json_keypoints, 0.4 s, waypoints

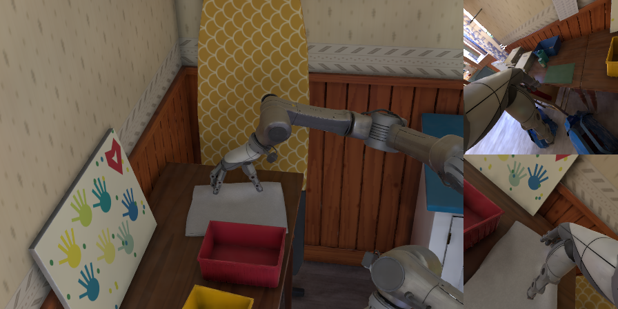R 373 -750 80, 0 0 -100, 78 -63 0, 104, tips 9 -10 133, 25 112 135, 7 113 135, -11 113 131. L 606 -46 240, 0 0 -100, -100 0 0, 104, tips 9 10 133, 25 -112 135, 6 -113 135, -11 -113 131. Camera 1068 405 1169, -41 -70 -58, -84 54 -6
{"right": {"points": [372.7, -750.4, 199.6, 325.1, -711.2, 79.5, 421.3, -789.0, 79.7], "thumb": [8.8, -10.0, 133.1], "index": [24.9, 112.3, 134.9], "middle": [6.5, 112.7, 135.3], "ring": [-11.4, 113.1, 131.3]}, "left": {"points": [605.8, -46.7, 360.0, 543.7, -46.5, 240.2, 667.4, -46.4, 239.9], "thumb": [8.8, 9.9, 133.1], "index": [24.9, -112.5, 134.8], "middle": [6.5, -112.6, 135.3], "ring": [-11.4, -113.3, 131.3]}}

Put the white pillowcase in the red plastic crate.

{"right": {"points": [373.1, -752.5, 136.0, 325.4, -713.3, 15.9, 421.6, -791.1, 16.0], "index": [24.9, 112.2, 134.9], "ring": [-11.4, 113.0, 131.4]}, "left": {"points": [605.7, -46.5, 360.1, 543.7, -46.4, 240.2, 667.4, -46.4, 240.0]}}
